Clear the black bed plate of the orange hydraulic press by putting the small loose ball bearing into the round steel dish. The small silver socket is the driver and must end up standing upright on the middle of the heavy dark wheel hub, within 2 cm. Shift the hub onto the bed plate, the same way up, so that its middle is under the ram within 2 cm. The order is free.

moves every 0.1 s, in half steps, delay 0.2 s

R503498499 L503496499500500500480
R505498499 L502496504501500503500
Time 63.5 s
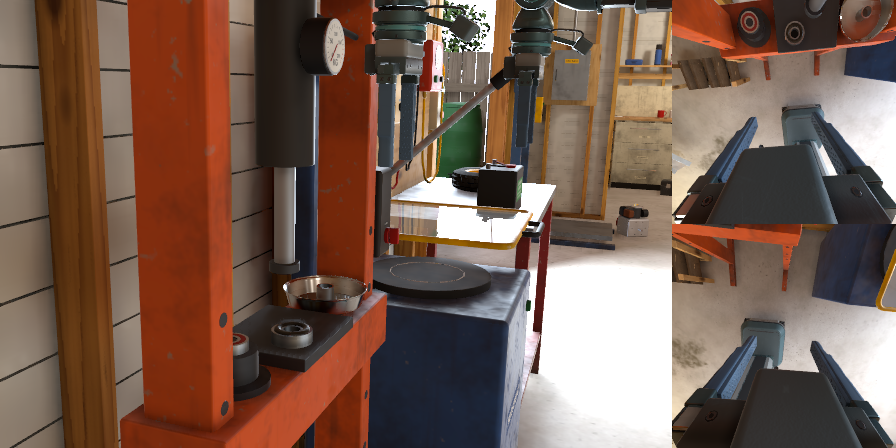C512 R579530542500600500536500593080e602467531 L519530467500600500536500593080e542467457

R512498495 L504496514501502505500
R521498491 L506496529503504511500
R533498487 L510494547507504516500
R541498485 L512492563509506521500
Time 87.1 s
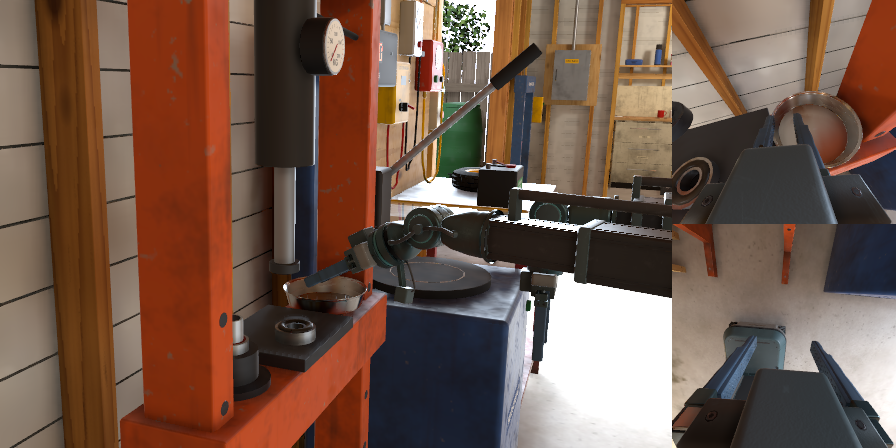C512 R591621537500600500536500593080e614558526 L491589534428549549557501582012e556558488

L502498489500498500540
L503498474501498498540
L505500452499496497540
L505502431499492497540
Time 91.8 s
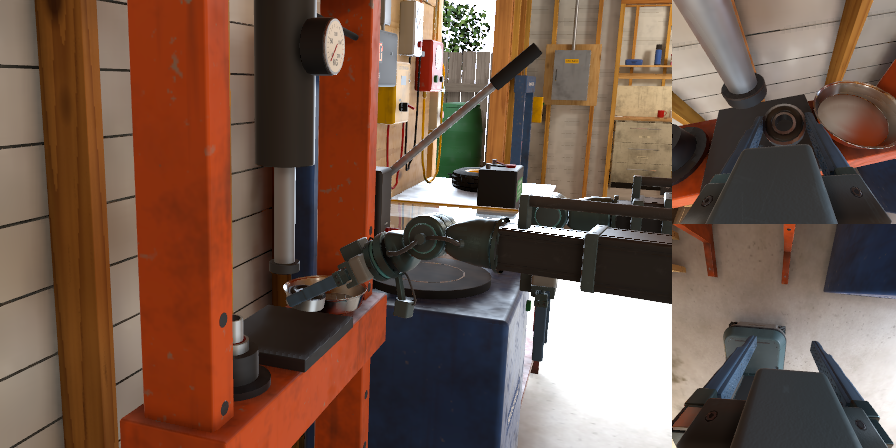C512 R591621537500600500536500593080e614558526 L488589519425550544551500586059e556558480

L522496594500514500500
L522500585499514497500
L518512561495510493500
L512524535491506488500
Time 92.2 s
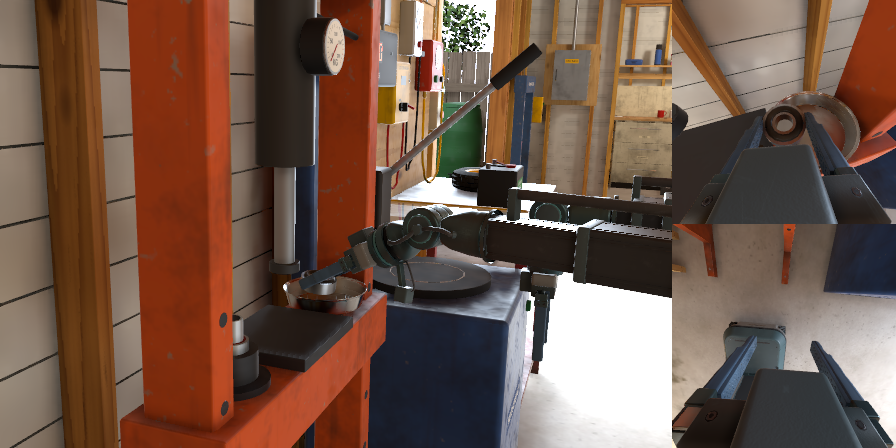C512 R591621537500600500536500593080e614558526 L492589540430550552560500580059e556558493

L507530516487504486500
L503530502487502486500
L502524497491500488500
L502514497493500492500
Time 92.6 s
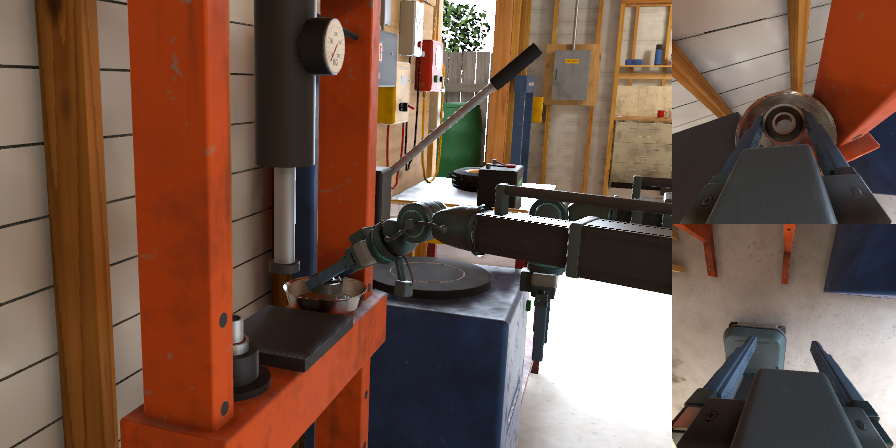C512 R591621537500600500536500593080e614558526 L494595547437559551563501577059e553558499

L502506497496500495500
hold
hold
hold
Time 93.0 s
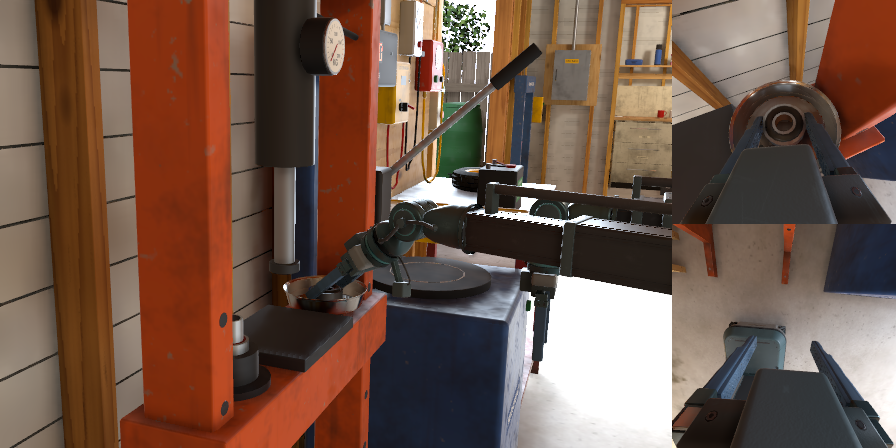C512 R591621537500600500536500593080e614558526 L495599547441565548563500577059e551558501

L503496499
L503500499499500497500
L501502498498500496500
L501500498
L501498498
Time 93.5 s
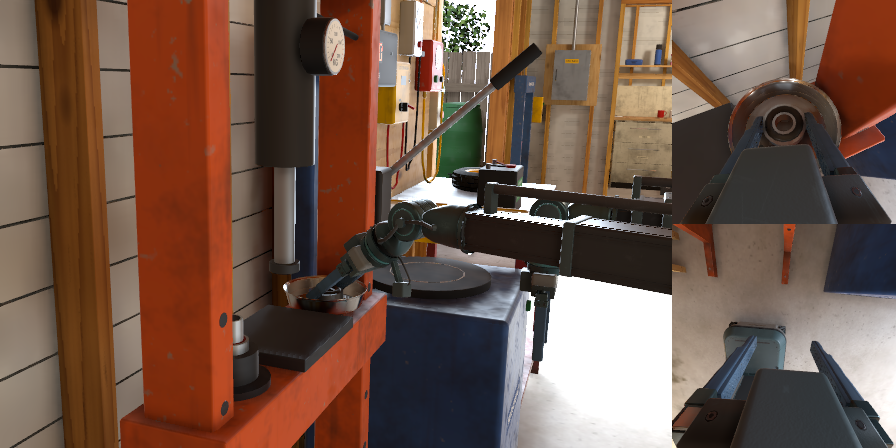C512 R591621537500600500536500593080e614558526 L495599547442566547563500577059e550558501

L503500499498500499500
hold
L501496498500500500500
hold
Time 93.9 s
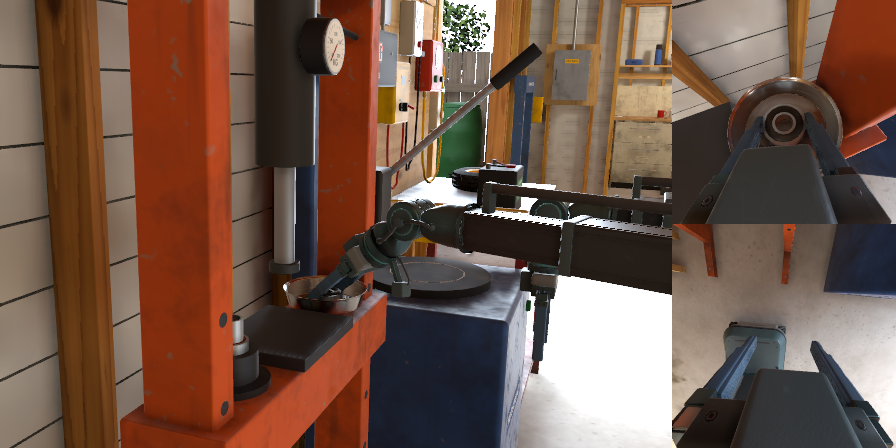C512 R591620537500600500536500593080e614558526 L495600547442567547563500578059e550558501

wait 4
L503498499500500500521
hold
hold
hold
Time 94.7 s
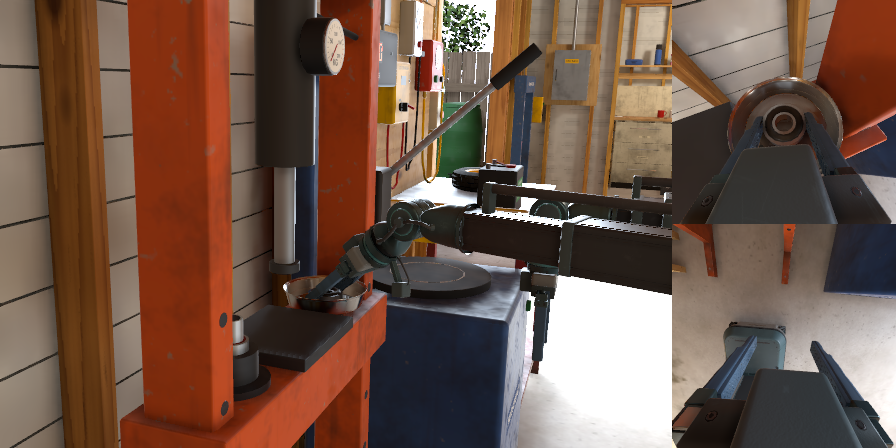C512 R591621537500600500536500593080e614558526 L495600547442567547563500577059e550558501

L501498498
hold
L501496498
L501488498502500504500
L504476498508500509500
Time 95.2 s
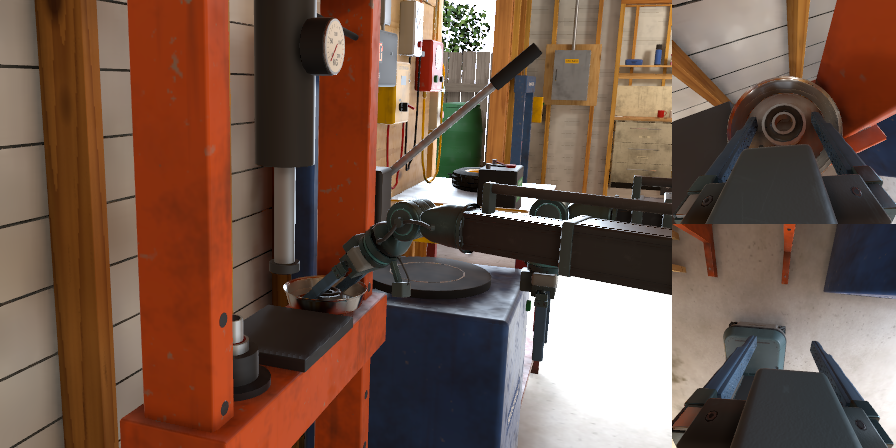C512 R591621537500600500536500593080e614558526 L495600547442567547563500577080e550558501

L505458496513500517500
L507448492517498522500
L506450482517496519500
L503462467513494514500
